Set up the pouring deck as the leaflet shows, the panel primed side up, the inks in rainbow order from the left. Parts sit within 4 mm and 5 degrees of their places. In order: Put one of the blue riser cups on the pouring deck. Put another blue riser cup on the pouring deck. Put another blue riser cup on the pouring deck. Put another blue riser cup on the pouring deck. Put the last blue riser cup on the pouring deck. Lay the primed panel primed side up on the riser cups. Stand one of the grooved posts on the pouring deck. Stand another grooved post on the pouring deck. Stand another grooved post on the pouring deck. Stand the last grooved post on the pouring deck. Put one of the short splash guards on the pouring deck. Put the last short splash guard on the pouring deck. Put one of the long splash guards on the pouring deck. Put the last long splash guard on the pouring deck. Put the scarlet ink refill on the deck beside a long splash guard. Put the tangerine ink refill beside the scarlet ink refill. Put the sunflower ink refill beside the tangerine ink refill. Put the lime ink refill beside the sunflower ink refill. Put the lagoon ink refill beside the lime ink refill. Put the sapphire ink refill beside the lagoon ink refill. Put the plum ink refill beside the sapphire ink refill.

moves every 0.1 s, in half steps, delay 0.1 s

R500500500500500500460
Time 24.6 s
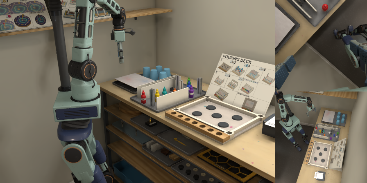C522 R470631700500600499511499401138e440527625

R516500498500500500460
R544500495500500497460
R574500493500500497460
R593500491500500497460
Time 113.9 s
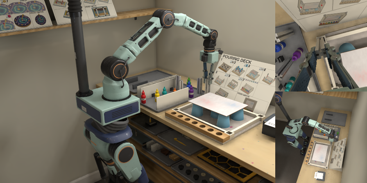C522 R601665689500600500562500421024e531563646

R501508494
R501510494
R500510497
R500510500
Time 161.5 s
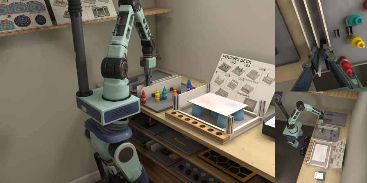C522 R512678716499600500560500420013e488544660

R527500520
R523500518
R515500511
R505500504
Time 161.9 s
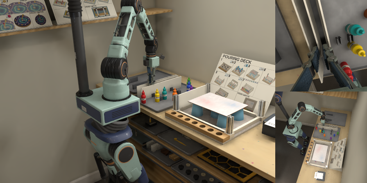C522 R517678720499600500560500420013e491547662

hold
hold
R515502511
R529500523
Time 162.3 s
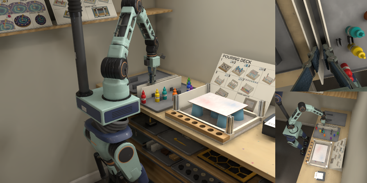C522 R518678721499600500560500420013e491547663

R538500529
R542500531
R544502532
R544502532
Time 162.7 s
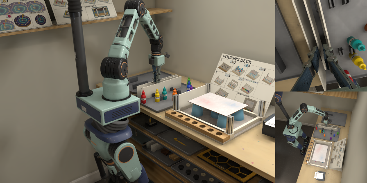C522 R527677727499600500560500420013e495552666

R544500532
R542500531
R538502529
R532502524
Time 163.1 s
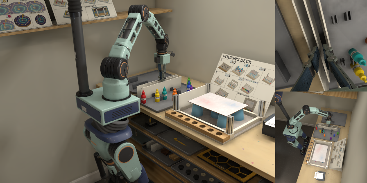C522 R536678734499600500560500420013e500558670

R521500515
hold
hold
hold
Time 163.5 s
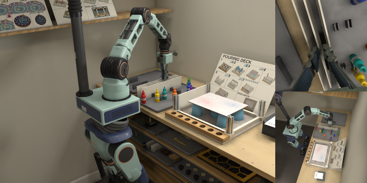C522 R539678737499600500560500420013e502562672

R500500500502500499487
hold
hold
R500500500
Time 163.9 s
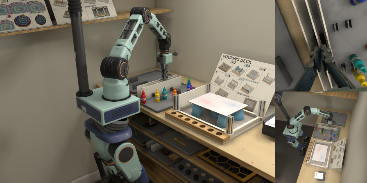C522 R539678737500600501560501420004e502561672

hold
hold
R500484500
R500456500
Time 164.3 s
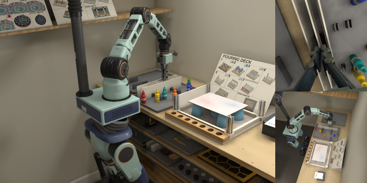C522 R539678737500600501560501420003e502561672

R500426497
R503406490
R511398475
R518400457
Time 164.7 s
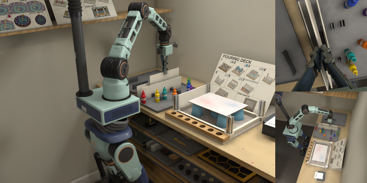C522 R540661735500600501560501420003e500555667

R525414437498500501500
R532436422
R540456409
R544472401497500502500
